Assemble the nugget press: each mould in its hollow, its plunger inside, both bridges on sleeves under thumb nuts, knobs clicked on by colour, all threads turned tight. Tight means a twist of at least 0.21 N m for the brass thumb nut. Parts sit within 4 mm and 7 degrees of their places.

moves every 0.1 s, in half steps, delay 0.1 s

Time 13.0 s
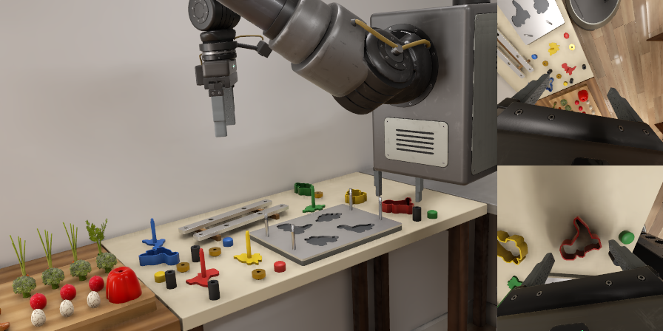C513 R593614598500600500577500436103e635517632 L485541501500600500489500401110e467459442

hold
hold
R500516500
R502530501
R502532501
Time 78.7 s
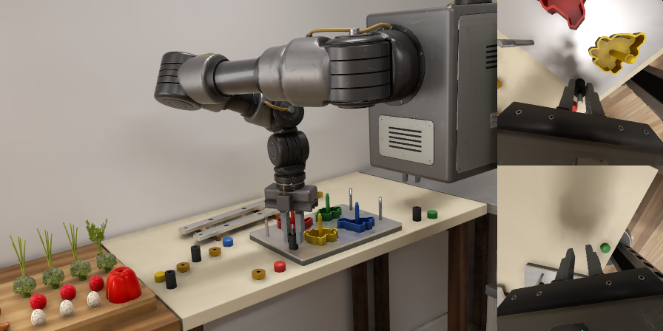C513 R603603599500600500588500453022e646500625 L516616537500600500588500453020e465518521

L500502500
hold
R498500499 L500502500500500500514
R498500487500504500500
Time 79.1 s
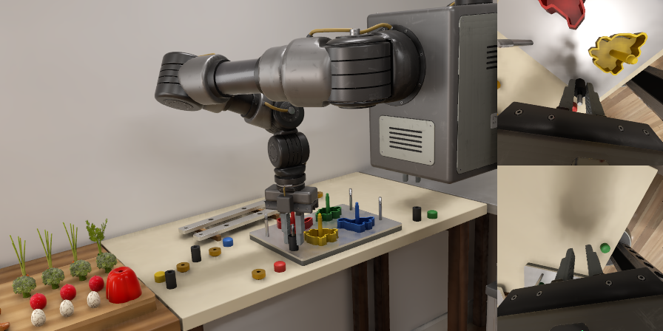C513 R603603599500600500588500453022e646500625 L516616537500600501588500453020e465518521

R496500472500510500518
R495508455500516500500
R493518442500520500500 L500496500
R491526437500524500500e436526494 L500476500
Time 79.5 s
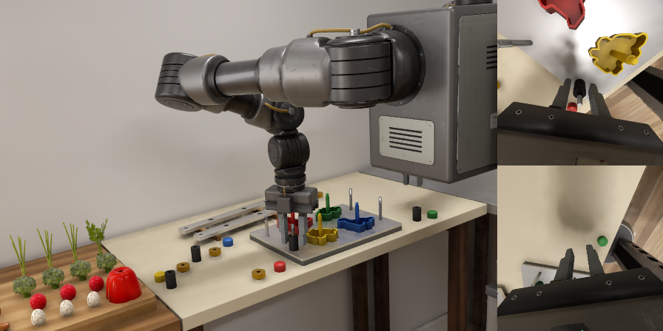C513 R602604592500600500584500445032e642501625 L516616537500600501588500453034e465519522

R492530439500524500500e429524490 L500454500500500500506
R495528450500518500500e441526490 L499442497
R497524463500512500500e462530493 L497442498
R498514480 L483452501
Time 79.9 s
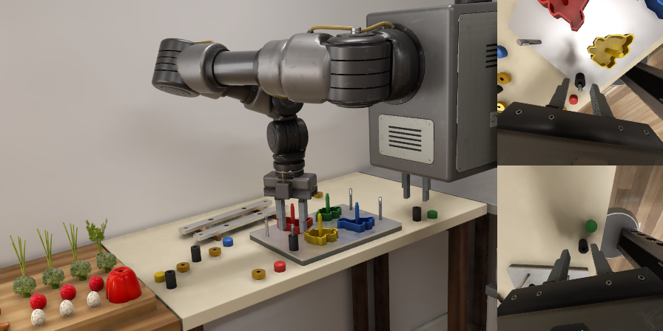C513 R600610580500600500574500433040e628507624 L516606537500600501588501453040e465511521

R499506495500502500500 L463468503
L439488505
L417506506
L393516508
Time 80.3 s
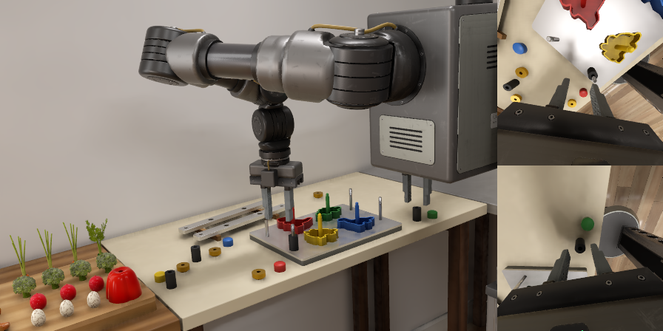C513 R600612579500600500573500432040e626509623 L506601538500600501588500453040e460505514

L375522507
L368526507e466510424
L371526509
L384526510
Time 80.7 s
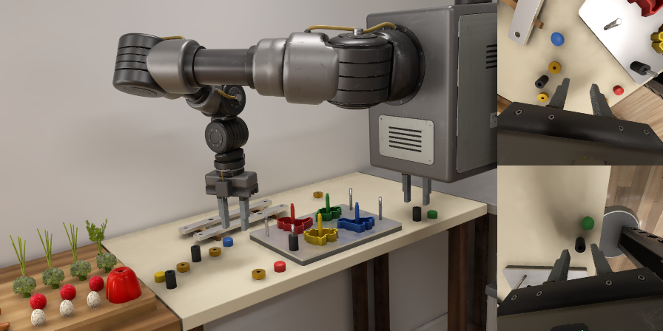C513 R600612579500600500573500432040e626509623 L480606540500600500588500453040e451508497

L405526506
L430522504
L451518503
L475510503
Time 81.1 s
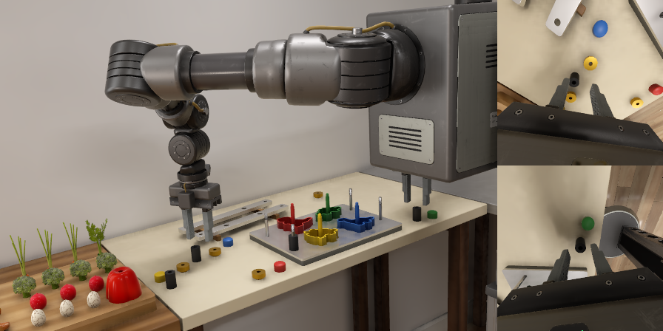C513 R600612579500600500573500432040e626509623 L461611541500600500588500453040e449511490

hold
hold
hold
L500500500
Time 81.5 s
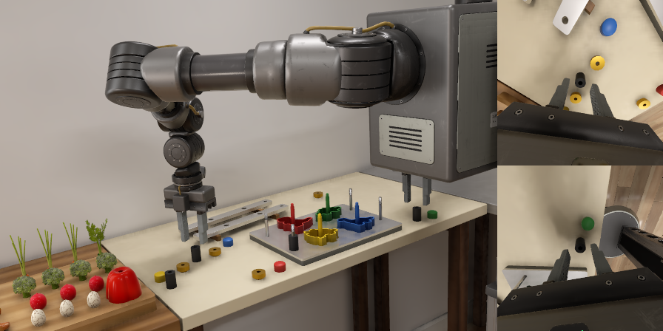C513 R600612579500600500573500432040e626509623 L459612542500600500588500453040e449511490

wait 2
R501516498 L501516498
R501532498 L501532498
R500538500 L500538500
R499534502500500500474 L500534500500500500474
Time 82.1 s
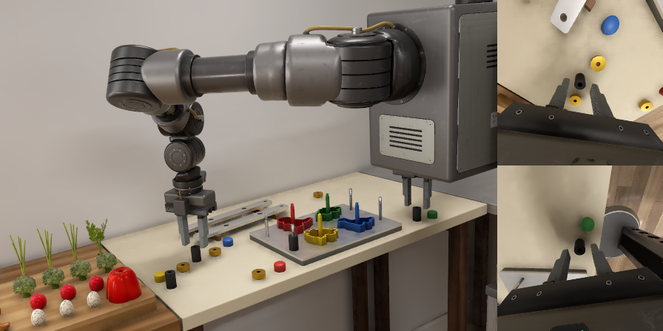C513 R600615578500600500573500432040e626513623 L459615541500600501588500453040e449514490

R502520501 L500520500
hold
hold
hold
